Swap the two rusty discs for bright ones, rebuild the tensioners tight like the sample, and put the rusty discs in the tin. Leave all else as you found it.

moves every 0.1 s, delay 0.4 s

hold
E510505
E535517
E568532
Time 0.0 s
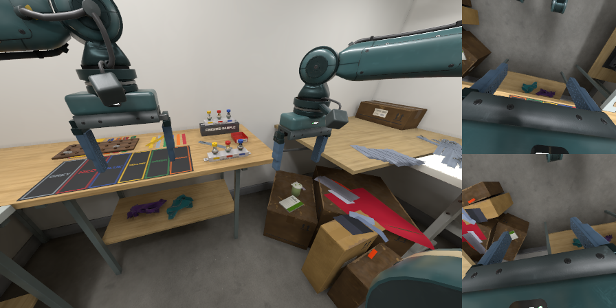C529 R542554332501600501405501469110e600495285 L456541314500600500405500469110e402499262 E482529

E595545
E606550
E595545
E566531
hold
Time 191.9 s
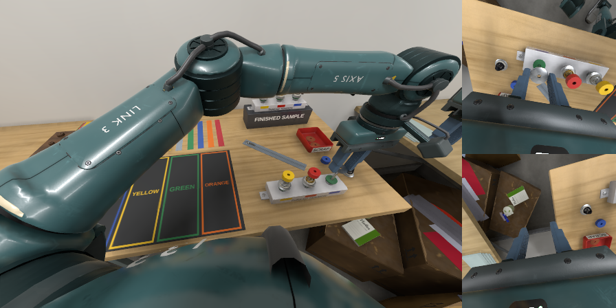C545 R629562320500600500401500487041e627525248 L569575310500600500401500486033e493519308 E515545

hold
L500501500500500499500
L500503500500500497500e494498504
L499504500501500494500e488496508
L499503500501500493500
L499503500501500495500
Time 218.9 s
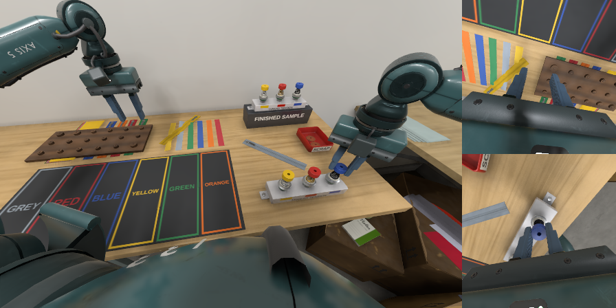C545 R569576310500600500571500430024e622532260 L428562350500600500401500483043e382527293 E515545

R499500500501552500500
R499500500501552499500e499494500
R499500500501552499500
R499500501501552500500
R499500501501552500500
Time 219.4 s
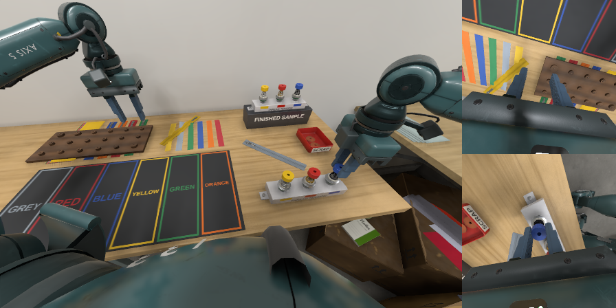C545 R569576310500600500481500402024e622531260 L428563350500600500401500483043e382527293 E515545

R499500501501552499500e500494499
R499500501501552499500
R499500501502552499500
R500500501502553499500
R500500501501553499500
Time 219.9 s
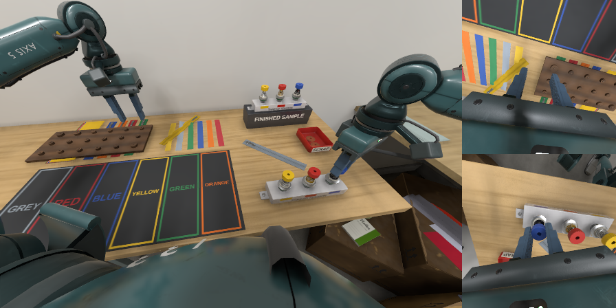C545 R569576310499600499408499461024e622529259 L428563350500600500401500483043e382527293 E515545

R500500501501552499500e499494500
R500500501501552499500
R500500500501552499500
R500500500501552499500
R500500500501552499500e498492500
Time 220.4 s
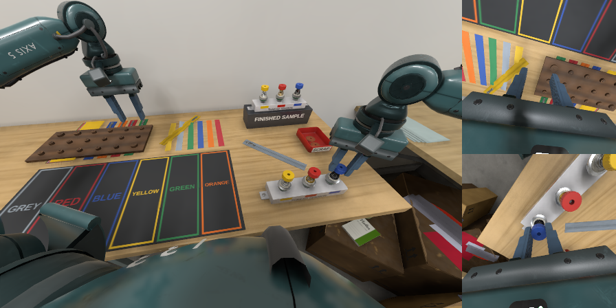C545 R569576310499600500416499555024e622527259 L428563350500600500401500483043e382527293 E515545

R500500500501552499500
R500500500501541499500
R500500500500520499500
hold
hold
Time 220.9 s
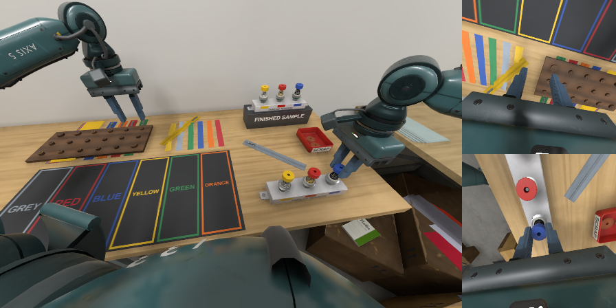C545 R569576310499600500499500600024e622525258 L428563350500600500401500483043e382527293 E515545

R500500500500500499513
hold
hold
hold
R500500500500496500500
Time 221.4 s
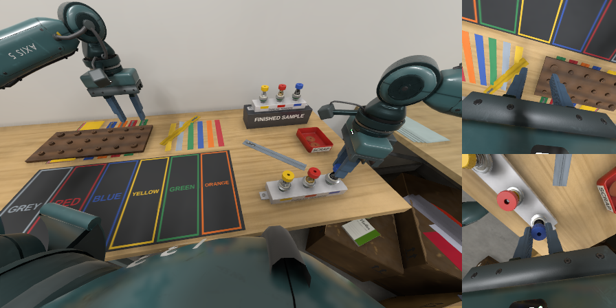C545 R569576310499600500535500594024e622524258 L428563350500600500401500483043e382527293 E515545

R500500500500478500500
R500500500500459501500
R500500500499450501500
R500500500499448500500e500503501
R500500500499448500500
